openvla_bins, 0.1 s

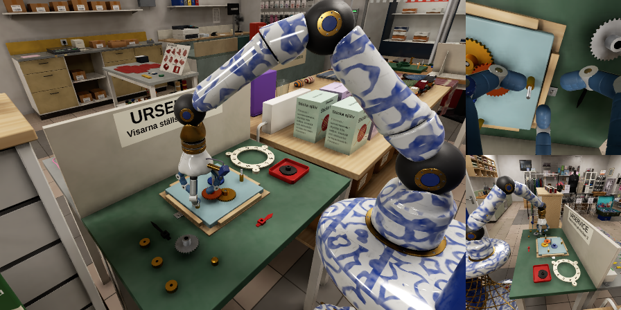R -93 115 723, 2 87 49, -89 24 -38, 41, tips 0 -28 132, 25 14 132, -25 14 132. Base. Camera 549, -2 -87 -49

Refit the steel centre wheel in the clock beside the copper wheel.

124 141 116 128 126 127 73 128 128 128 128 128 128 128 128 128 128 128 128
